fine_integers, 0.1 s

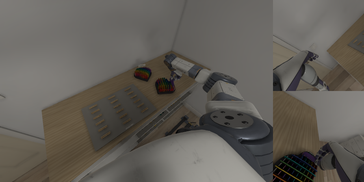R 515 -595 125, 3 8 -100, -34 -94 -9, 0, tips 16 41 124, 21 53 122, 4 52 124, -10 41 67, -21 38 63. L 358 513 489, 0 0 -100, -100 0 0, 96, tips 15 12 123, 21 -106 124, 4 -106 125, -13 -107 122, -28 -104 102. Base. Head -26 50. Camera 119 -34 688, 57 -28 -77, -44 -90 0
51532,-59511,12526,-30120,5239,-197,0,1568,4058,12440,2127,5316,12245,447,5236,12418,-1012,4096,6710,-2091,3792,6254,35761,51286,48896,22204,-22217,2,9600,1501,1199,12308,2112,-10565,12424,400,-10619,12530,-1256,-10691,12154,-2816,-10436,10222,0,0,0,-4604,8788

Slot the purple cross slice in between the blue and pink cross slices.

51518,-59298,12025,-30327,4462,-126,0,1634,5240,12042,2060,4604,11912,474,4614,12081,-1074,4029,6674,-2134,3773,6282,35734,51288,48904,22206,-22218,5,9600,1501,1199,12308,2112,-10565,12424,400,-10619,12530,-1256,-10691,12154,-2816,-10436,10222,2,-2,-2,-4594,8788
